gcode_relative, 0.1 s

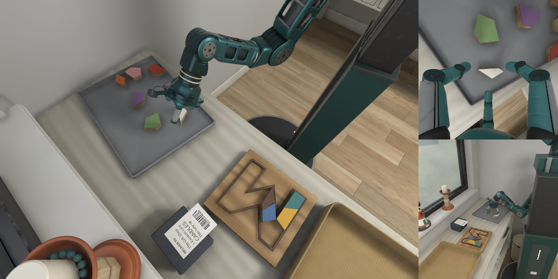R 345 388 89, 34 -2 -94, 27 -95 12, 74, tips 0 -45 152, 39 23 153, -40 23 153. Base. Camera 35 710 677, 24 -41 -88, -86 -51 0

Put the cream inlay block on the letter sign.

G91 G1 X8.1 Y-8.1 Z-5.9 A0.0 B1.5 C-3.3 S74.8
